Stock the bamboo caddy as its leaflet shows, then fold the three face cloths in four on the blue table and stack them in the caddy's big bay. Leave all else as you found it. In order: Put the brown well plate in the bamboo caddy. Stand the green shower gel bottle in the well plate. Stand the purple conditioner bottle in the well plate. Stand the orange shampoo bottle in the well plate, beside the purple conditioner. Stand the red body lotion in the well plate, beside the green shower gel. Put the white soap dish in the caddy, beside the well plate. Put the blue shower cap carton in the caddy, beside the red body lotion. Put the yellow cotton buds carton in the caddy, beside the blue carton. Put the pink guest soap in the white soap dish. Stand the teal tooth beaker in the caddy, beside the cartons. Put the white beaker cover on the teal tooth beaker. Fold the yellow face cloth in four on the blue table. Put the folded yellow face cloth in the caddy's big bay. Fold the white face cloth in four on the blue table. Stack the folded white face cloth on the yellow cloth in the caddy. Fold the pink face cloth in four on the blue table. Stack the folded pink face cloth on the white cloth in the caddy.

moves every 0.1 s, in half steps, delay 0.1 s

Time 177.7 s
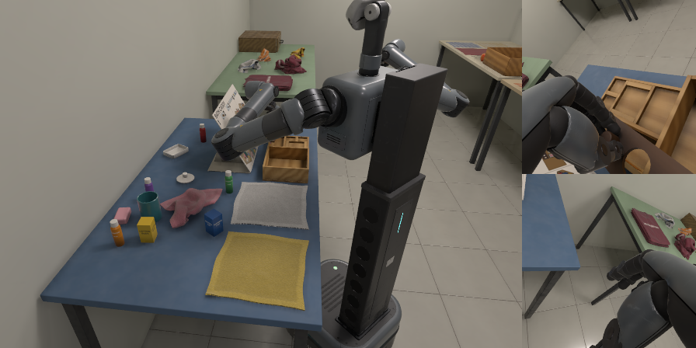C531 R627631667500600501437500578096t517487622i529606623m506607625r482607621e691622584 L515659613501600499441500419008t518465623i524442624m506439624r486457556e474629514

L523526576503476500500
L516532563503480500500
L507536548502488501500
L502534531500492500500
L501528518
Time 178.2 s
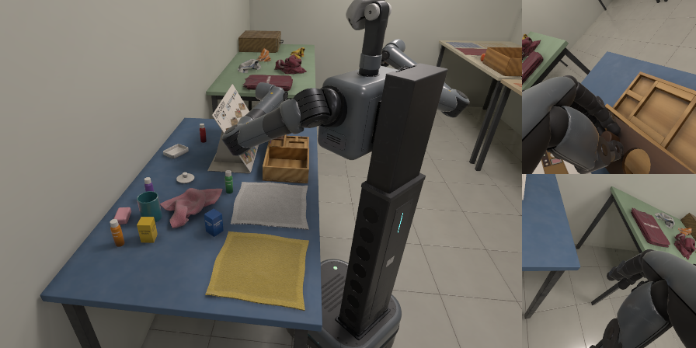C531 R627631667500600500437500578096t517487622i529606623m506607625r482607621e691622584 L519667629500600499454499411008t518465623i524442624m506439624r486457556e479633525

L501516508t501484495m500509497
hold
hold
hold
L498506496503506500500
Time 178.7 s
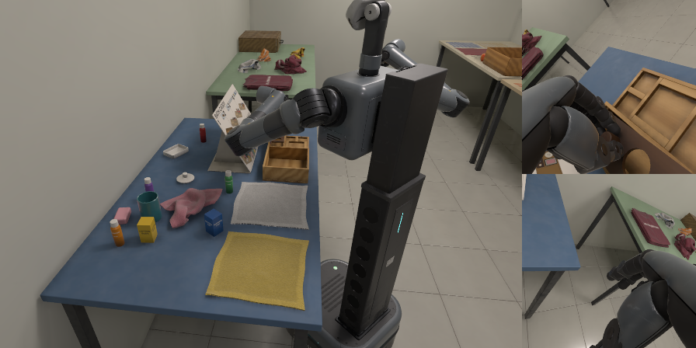C531 R627631667500600500437500578096t517487622i529606623m506607625r482607621e691622584 L519671631500600499455500411008t517465623i524442624m506440625r486457556e481634526

L498510496503510500500
L497512498502508501500
L498510499
L501506498500502500500
hold
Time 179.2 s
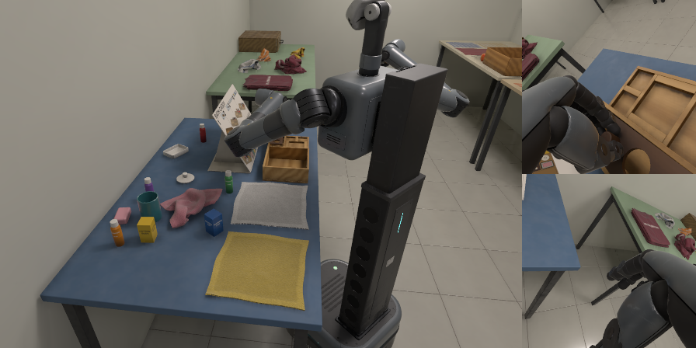C531 R627631667500600500437500578096t517487622i529606623m506607625r482607621e691622584 L519673631500600501451501413008t517465624i524442624m506440625r486457556e481635525

L500500500
hold
L500500500
L500504500
L502508501
L503510500
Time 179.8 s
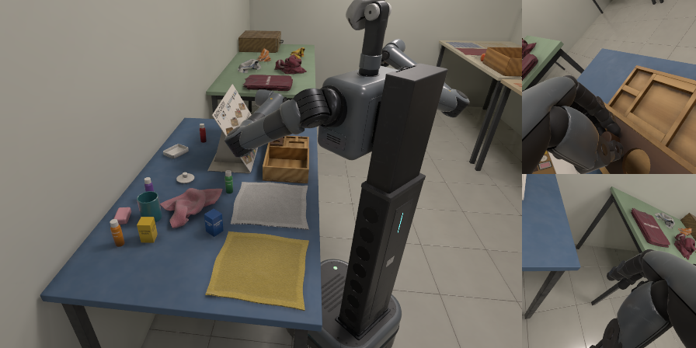C531 R627631667500600500437500578096t517487622i529606623m506607625r482607621e691622584 L519674631500600501450501413008t517465624i524442624m506440625r486457556e481635525

L501510498
L500512500
L500514500
L498514499
L498512499
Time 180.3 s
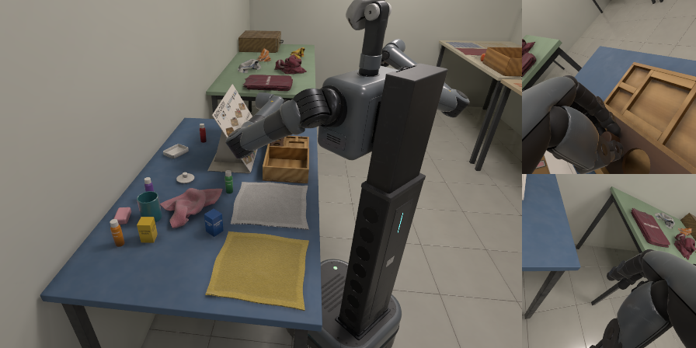C531 R627631667500600500437500578096t517487622i529606623m506607625r482607621e691622584 L519677631500600501450501413008t517465624i524442624m506440625r486457556e481636525

L498512499
L501512498
L500512500
L500512500
L500512500
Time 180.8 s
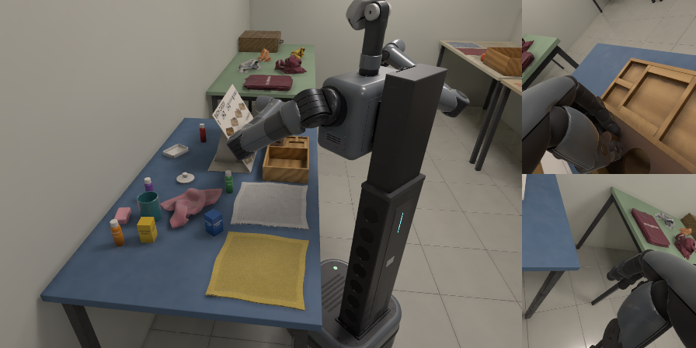C531 R627631667500600500437500578096t517487622i529606623m506607625r482607621e691622584 L519681631500600501450501413008t517465624i524442624m506440625r486457556e482637524

L500510500
L498508499
L501508498
L501510498
hold
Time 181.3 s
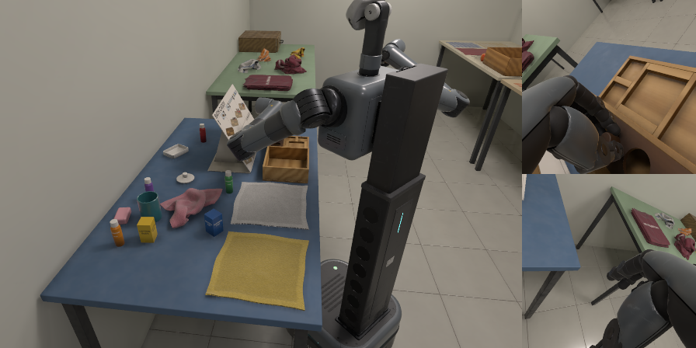C531 R627631667500600501437499578096t517487622i529606623m506607625r482607621e691622584 L519682631500600501450501413008t517466624i524443624m506440625r486457556e483638524

hold
L498504499t502482493i500507497
L498500499
L498500499
L498500499
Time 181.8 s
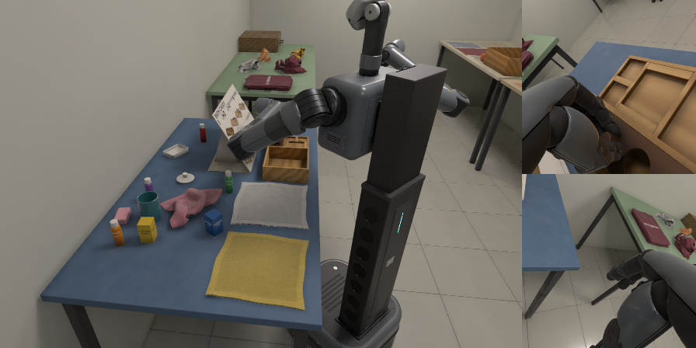C531 R627631667500600500437500578096t517487622i529606623m506607625r482607621e691622584 L519682631500600501450501413008t517466623i524443624m506440625r486457556e482638524

L498502499
hold
L500502500
L500504500
hold
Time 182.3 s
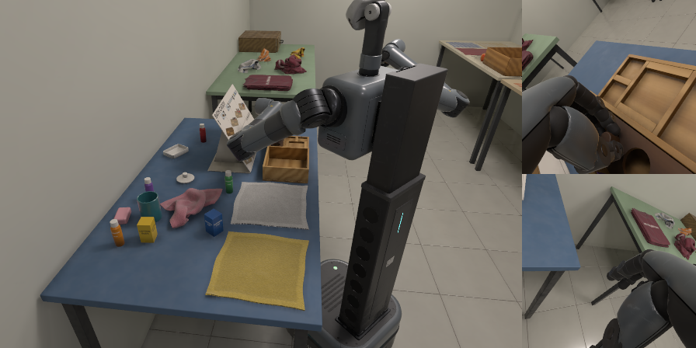C531 R627631667500600500437500578096t517487622i529606623m506607625r482607621e691622584 L519683631500600501450501413008t517466623i524443624m506440625r486457556e482638524

hold
hold
Lt501491498i500504499m500505498
Lt500501500i500501500m500501500
Li500499500m500499500
Lt500501500i500498500m500498500
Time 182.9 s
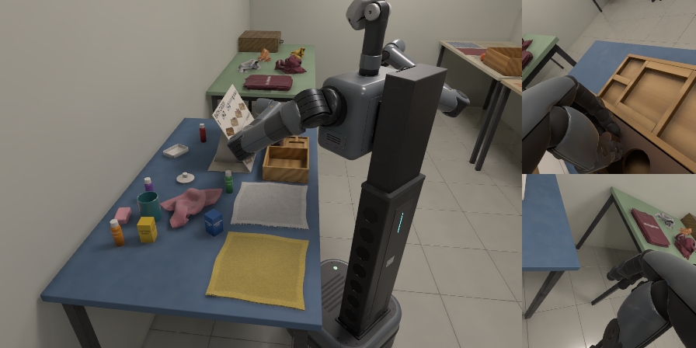C531 R627631667500600500437500578096t517487622i529606623m506607625r482607621e691622584 L519683631500600501450501413009t517466624i524442624m506439625r486457556e483638524

Lt500501500i500498500m500498500
Lt500502500i500497500m500497500
Lt500509500i501491500m500492500r500502504
Lt500514499i501488500m500491499r500503506
Lt500511500r500503507
Lt500504500r500501506
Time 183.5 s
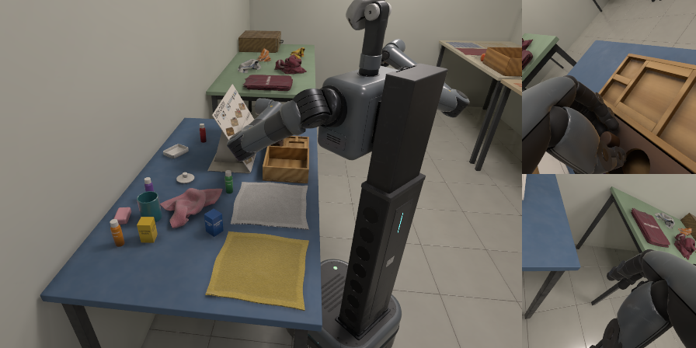C531 R627631667500600500437500578096t517487622i529606623m506607625r482607621e691622584 L519683631500600501450501413027t517475623i525433624m506430625r487459560e483638524

Lm500499500r500500504
hold
Lr500500501
Lr500500501
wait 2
L500484500t499506500i501494500m500494500
L503468500
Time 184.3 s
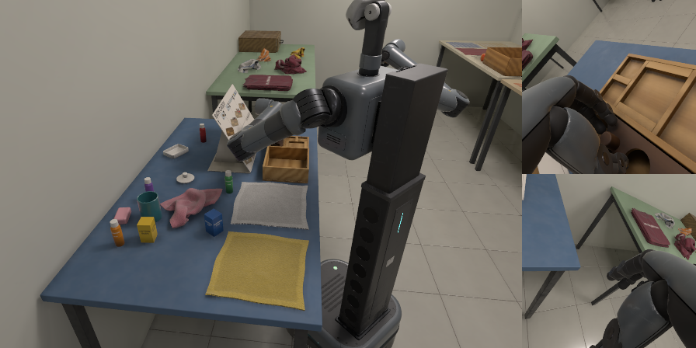C531 R627631667500600500437500578096t517487622i529606623m506607625r482607621e691622584 L519683631500600501450501413036t517480623i526428624m506427624r487460567e482638524

L503452500
L501442496
L496438475500502500500
L490446449498504499500
L485456429498506499500
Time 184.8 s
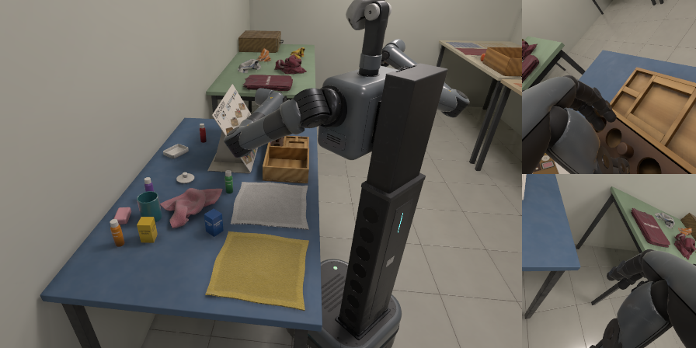C531 R627631667500600500437500578096t517487622i529606623m506607625r482607621e691622584 L519670629500600501450501414047t516485623i526422624m506422624r487460567e479634523

L481468417497506500500
L478478415497506500500
L474486414498508499500
L468490415498510499500
L461490417498510499500
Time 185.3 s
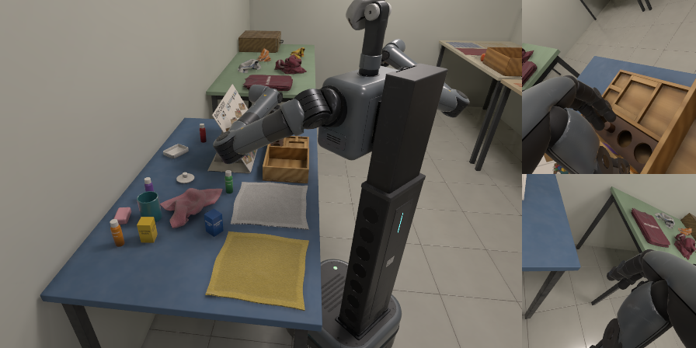C531 R627631667500600500437500578096t517487622i529606623m506607625r482607621e691622584 L513662607500600500445500416047t516485623i526422624m506422624r487460567e473630504

L457492419498508499500
L453494421500508500500
L451496422500510500500
L449496423497510500500
L449498423497508500500
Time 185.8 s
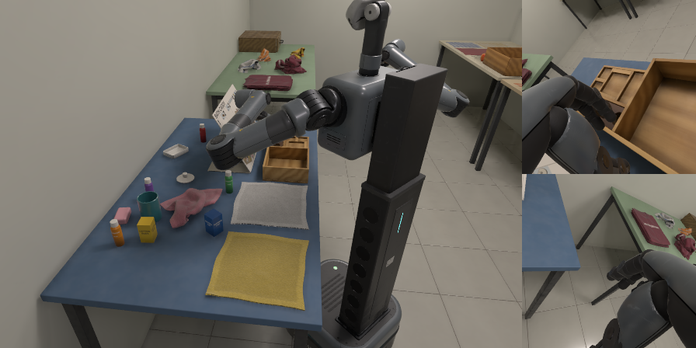C531 R627631667500600500437500578096t517487622i529606623m506607625r482607621e691622584 L502660586500600501438501421047t516485623i526422624m506422624r487460567e471621480

L449500423498506499500
L448500422498500499500
L447500424498492499500
L445502426499490502500
L445502426499490502500
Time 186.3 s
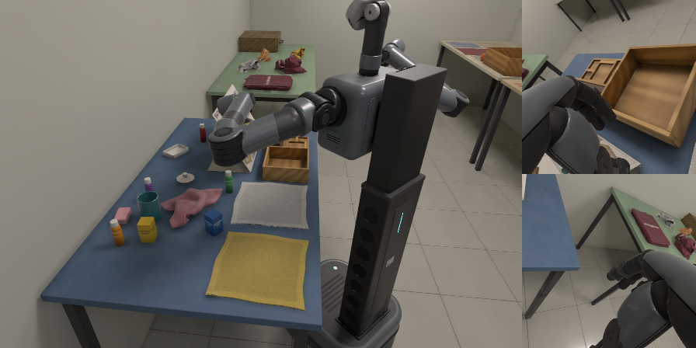C531 R627631667500600500437500578096t517487622i529606623m506607625r482607621e691622584 L488659565501600500437501422047t516485623i526422624m506422624r487460567e476605459

L444500427498488499500
L445500430498488499500
L447502437497490500500
L451502445497492500500e531520471
L460500456499494502500e525514479
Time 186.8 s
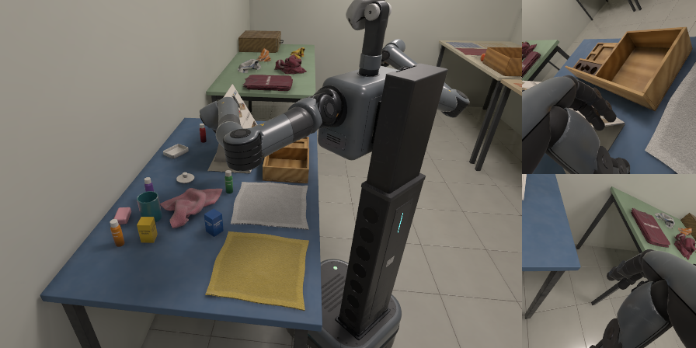C531 R627631667500600500437500578096t517487622i529606623m506607625r482607621e691622584 L473659545500600500445501416047t516485623i526422624m506422624r487460567e489603443

L472500467499494502500e518508486
L484502481
hold
hold
hold
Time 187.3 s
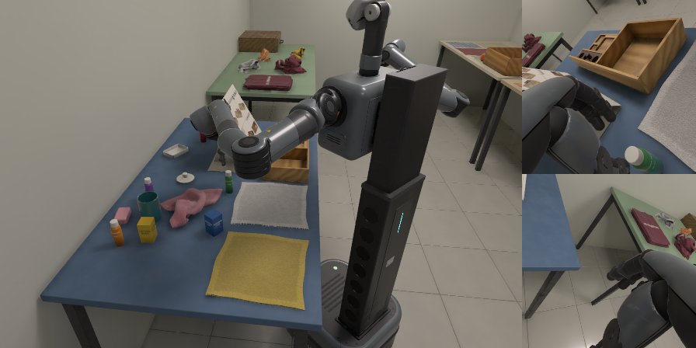C531 R627631667500600500437499578096t517487622i529606623m506607625r482607621e691622584 L468659539500600500448500414047t516485623i526422624m506422624r487460567e492604441

L498512499t500498500
L498522496t501493500i500502501m500502500r500500499
L498530496t500497500r500500501
L500534497t500496500i500502500m500502500r500499500
L498532499t500501500r500500501
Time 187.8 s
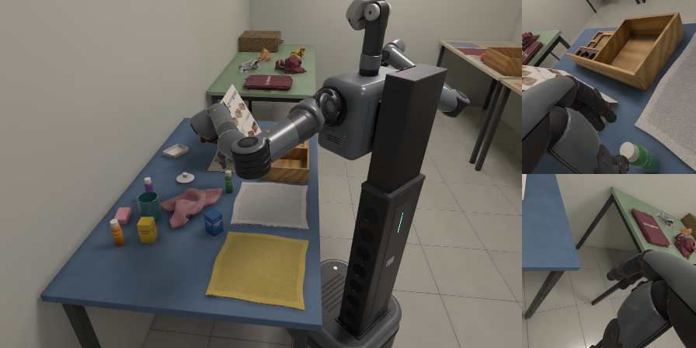C531 R627631667500600500437500578096t517487622i529606623m506607625r482607621e691622584 L467664538500600500448500414042t517481623i526423625m506423624r487460566e492605441

L500530500
L500528500
L500524500t500501500e496496502
L500520500
L501516498
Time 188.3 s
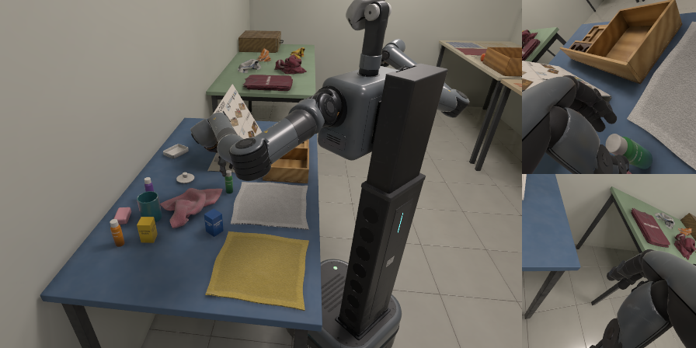C531 R627631667500600500437500578096t517487622i529606623m506607625r482607621e691622584 L467672538500600500448500414041t517482623i526424624m506424624r487460567e491606442

L500508500
hold
L500500500
hold
Lt500497500i500502500m500502500
Lt500495500i500504500m500504500
Li500504500m500504500
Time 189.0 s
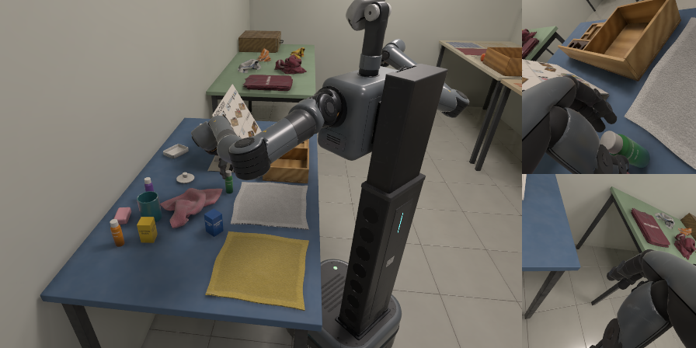C531 R627631667500600500437500578096t517487622i529606623m506607625r482607621e691622584 L467674538500600500448500414039t517481624i526425624m506425624r487460567e491606442

Lt500496500i500504500m500504500
Lt500496500i500504500m500504500
Lt500496500i500504500m500504500
Lt500496500i500504500m500504500
Lt500496500i500504500m500504500
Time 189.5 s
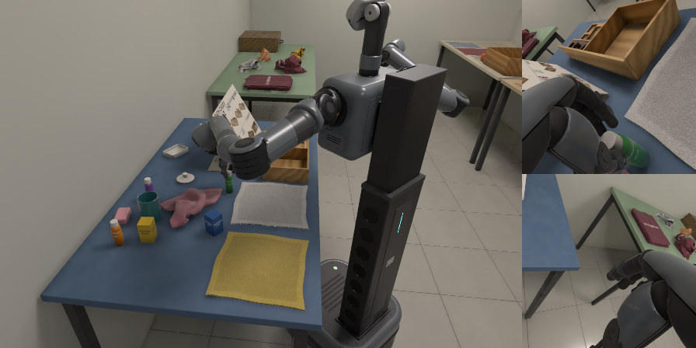C531 R627631667500600500437500578096t517487622i529606623m506607625r482607621e691622584 L467674538500600500448500414026t517475624i525432624m506431624r487460567e491606442

Lt500496500i500504500m500504500
Lt500496500i500504500m500504500
Lt500496500i500504500m500504500
Lt500501500i500504500m500502500
Lt500499500i500501500m500501500
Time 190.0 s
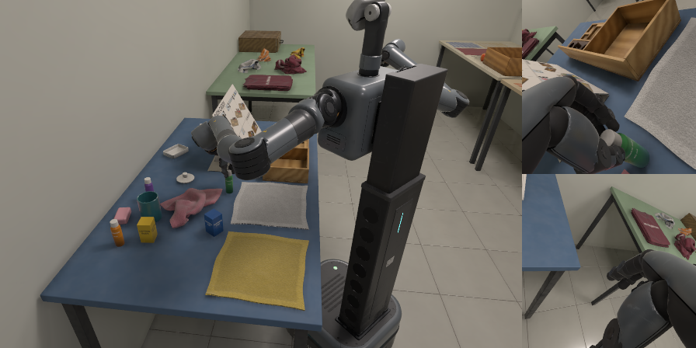C531 R627631667500600500437500578096t517487622i529606623m506607625r482607621e691622584 L467674538500600500448500414017t517471624i525437625m506437625r487460567e491606442

Lt501491498i500502499m500503499r500500499
Lt501485496i500504499m500505498r500500497
Lt501486496
Lt501487496i499506498m500507497r500500497
Li499507498r500500497
